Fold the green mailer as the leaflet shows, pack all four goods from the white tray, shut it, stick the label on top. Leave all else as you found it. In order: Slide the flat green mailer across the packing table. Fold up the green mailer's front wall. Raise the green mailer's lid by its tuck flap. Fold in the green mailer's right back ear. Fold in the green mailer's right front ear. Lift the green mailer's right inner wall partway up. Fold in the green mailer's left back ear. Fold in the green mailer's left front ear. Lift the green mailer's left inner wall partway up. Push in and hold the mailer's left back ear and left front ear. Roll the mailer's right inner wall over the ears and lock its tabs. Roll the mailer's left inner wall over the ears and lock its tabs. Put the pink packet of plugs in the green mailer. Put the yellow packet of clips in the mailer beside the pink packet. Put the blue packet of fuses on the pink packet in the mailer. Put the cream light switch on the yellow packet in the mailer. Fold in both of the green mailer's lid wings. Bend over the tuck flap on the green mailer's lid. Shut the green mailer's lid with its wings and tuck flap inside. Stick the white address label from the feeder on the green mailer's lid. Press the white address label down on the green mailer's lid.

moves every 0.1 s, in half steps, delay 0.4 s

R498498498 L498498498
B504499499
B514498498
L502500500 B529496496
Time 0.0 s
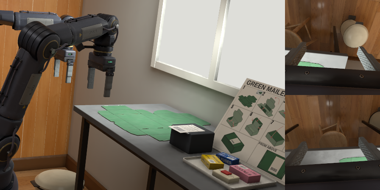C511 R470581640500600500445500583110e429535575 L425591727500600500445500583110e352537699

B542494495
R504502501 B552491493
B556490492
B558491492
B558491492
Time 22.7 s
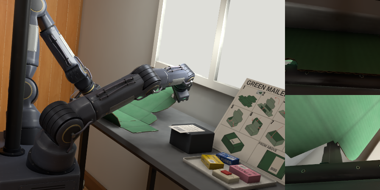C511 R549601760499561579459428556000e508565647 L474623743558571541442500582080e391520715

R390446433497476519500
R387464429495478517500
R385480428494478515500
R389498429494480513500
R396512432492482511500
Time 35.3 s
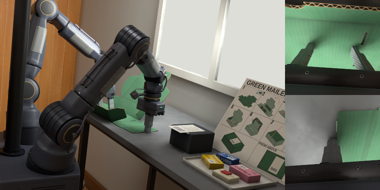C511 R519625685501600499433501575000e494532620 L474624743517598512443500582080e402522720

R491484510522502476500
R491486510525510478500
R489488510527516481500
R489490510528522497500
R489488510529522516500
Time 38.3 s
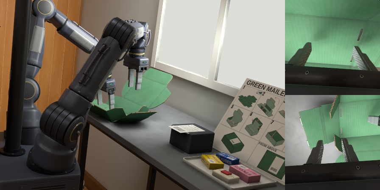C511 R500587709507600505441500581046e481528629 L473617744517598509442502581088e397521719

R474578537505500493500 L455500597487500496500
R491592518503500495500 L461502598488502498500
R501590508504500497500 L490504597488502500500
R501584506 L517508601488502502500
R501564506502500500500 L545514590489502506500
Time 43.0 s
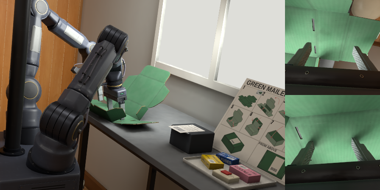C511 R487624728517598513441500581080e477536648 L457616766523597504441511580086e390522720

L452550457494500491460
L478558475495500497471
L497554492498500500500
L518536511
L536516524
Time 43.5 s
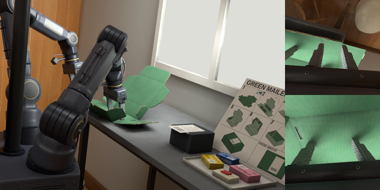C511 R487624728517598513441500581080e477536648 L438610753530595494442523578029e371521706

L545502529498502502500
L552504532497502507500
L555508527494502511500
L550500520494502511500
L546498511491504510500
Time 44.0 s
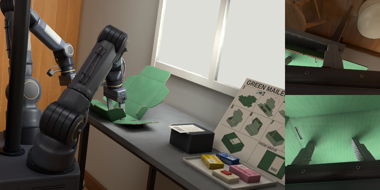C511 R487624728517598513441500581080e477536648 L439621752532594492443526578000e377520710

L545498501489504508500
L541498493485504507500
L536498486485504507500
L533498476488502502500
L525498469491500497500
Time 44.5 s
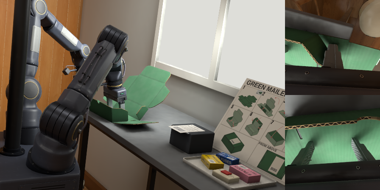C511 R487624728517598513441500581080e477536648 L452621759524596485443526578000e392522721

L519498466495500497500
L512498472
L504496501505500503500
L498492535509500507500
L486488561511500504500
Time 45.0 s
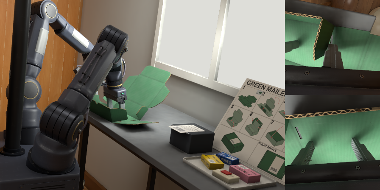C511 R487624728517598513441500581080e477536648 L462621754520594473444533576000e400524726

L474488575512498500500
L459488582510498496500
L449490583505498493500
L445498582500496488500
L446506576498496486500
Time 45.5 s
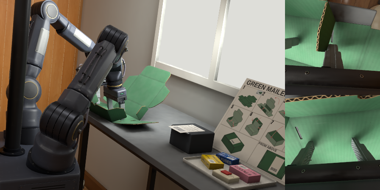C511 R487624728517598513441500581080e477536648 L462620759517596478443528577000e401525726

L446510568496498487500
L453510558496498488500
L463508545496498490500
L471506533497498492500
L485502517
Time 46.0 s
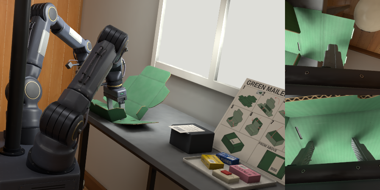C511 R487624728517598513441500581080e477536648 L449619781525595481443530577000e400528732

L497500505
hold
hold
hold
hold
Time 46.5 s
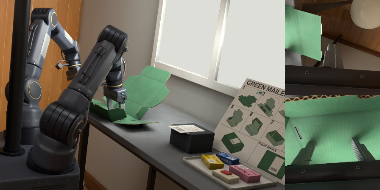C511 R487624728517598513441500581080e477536648 L440621793533592478445538575000e399532739

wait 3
L509512490500500498500
L518528485497500496500
L523536480
L523534480498500498500
L519524479498502498500
L515512481
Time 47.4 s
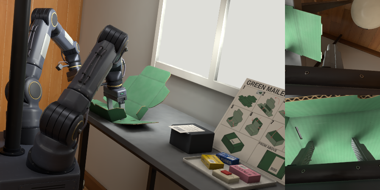C511 R487624728517598513441500581080e477536648 L441623792534591478445538574000e399532739

L510492486
L506476489
L505460491
L508450487
L511438482502500502500
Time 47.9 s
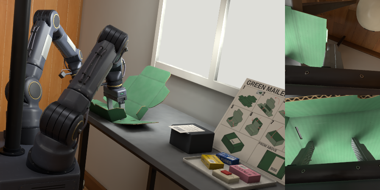C511 R487624728517598513441500581080e477536648 L446630787535591476446541574000e401534741

L514432475505500505500
L517430471510502511500
L522432464513502518500
L527434457516502524500
L531440454518502525500
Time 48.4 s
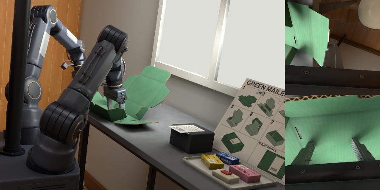C511 R487624728517598513441500581080e477536648 L448617785534591478446538575000e399530735

L536444447517502528500
L536454445513502528500
L537466443514502522500
L538478447514500514500
L523488466507500507500
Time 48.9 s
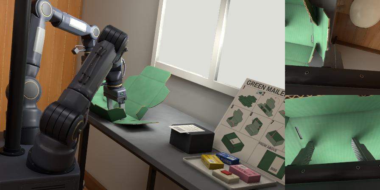C511 R487624728517598513441500581080e477536648 L455600774515598490442517580000e396523724

L508496487
hold
hold
L490490512500524500540
L482482525500546500540
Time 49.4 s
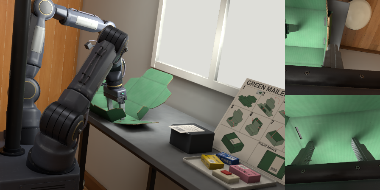C511 R487624728517598513441500581080e477536648 L463594763500600500441500581000e398522720

L483480521500556500540
L493484507500558500540
L500486498502558500540
L505488493502558498540
L507490491500558500540
L505490491500558500540
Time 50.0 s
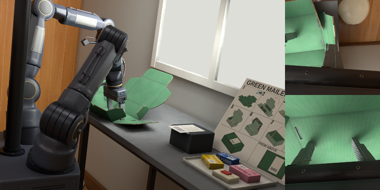C511 R487624728517598513441500581080e477536648 L460591767500600500466500594000e398522721

L505490491500558500540
L505488491502558500540
L507488491502558500529
L507490493500558500500
L507496493500558500500
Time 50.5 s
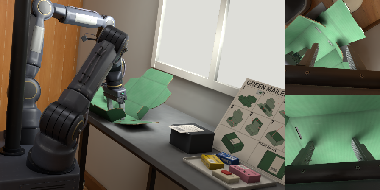C511 R487624728517598513441500581080e477536648 L462588766500600500520500598066e397522721

L505510491500554500500
L503540491500538500500
L501568496500520500500
L500572498500508500500
L500554498
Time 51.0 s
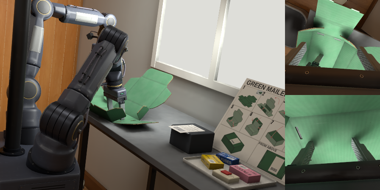C511 R487624728517598513441500581080e477536648 L463586764501600501568499573110e397522722

L500530498
hold
hold
hold
L501508504499504504500
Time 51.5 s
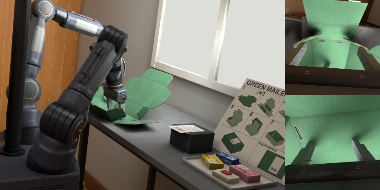C511 R487624728517598513441500581080e477536648 L464601763501600500581499558110e398523724

L504516510495506509500
L503516506493504509500e530508509
L502512498
L501508494497500505500
L500506498497500505500
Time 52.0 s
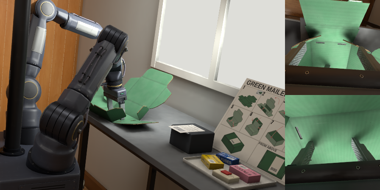C511 R487624728517598513441500581080e477536648 L464603764499600499582502557110e399524724

L502508498497502505500
L501510494497502505500
L496510490
L492512487
L491514485
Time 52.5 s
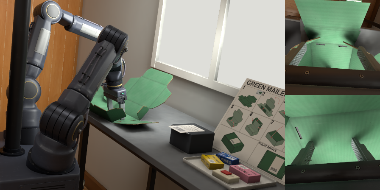C511 R487624728517598513441500581080e477536648 L464606765494600496583507556109e405525726

L491514485500500500500
L494516487501500496500
L498516490501500494500
L502516489501500494500
L503516491501500496492
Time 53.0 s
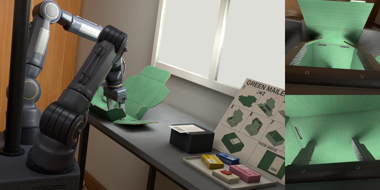C511 R487624728517598513441500581080e477536648 L463606763494600497582507556109e404525726

L503514491
L504514489498500502477
L508514487496500503500
L510516486494500503464
L510514488
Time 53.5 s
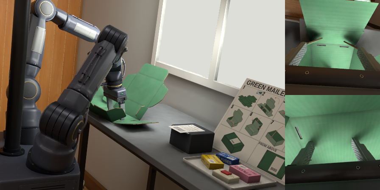C511 R487624728517598513441500581080e477536648 L462607762501600501582499558109e399523723

R499516496 L508514489496500501484
R500494498e508502497 L508514489
R501468496500500502460e508494489 L507512491
R509430490503500504500
R513406480505500507460
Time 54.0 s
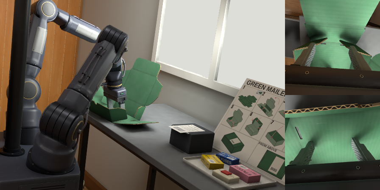C511 R487624728517598513441500581080e477537648 L464608761499600500581501558065e400524724

R518402465508500511500 L501512494498502502500
R528408451508500513460
R544442434508500513460
R560472421510500513460
R567494416512500510500
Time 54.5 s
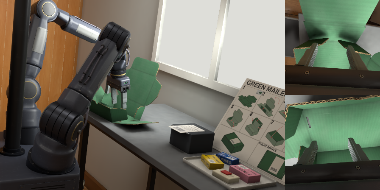C511 R489609725513598515441496581058e478533642 L465608760499600500581501558062e401524724

R567502414512498510500
R567504414510498513500
R567506416510500513500
R564522423512500512500
R554544434514500512500
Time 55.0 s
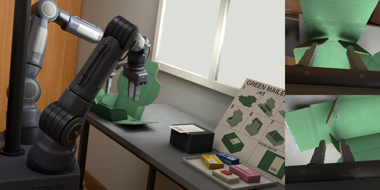C511 R503598706502597525442481579022e484526619 L465608760499600500581501558062e401524724

R532570462514500512500
R514586486514500510500 L501514496
R504582497511500508500
R502562500509500507500
R502534500
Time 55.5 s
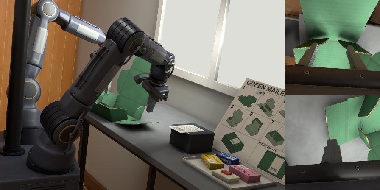C511 R519605686491593536445465576000e488526600 L465608760498600500582501558062e401524724

hold
hold
R498500498
hold
R495502507
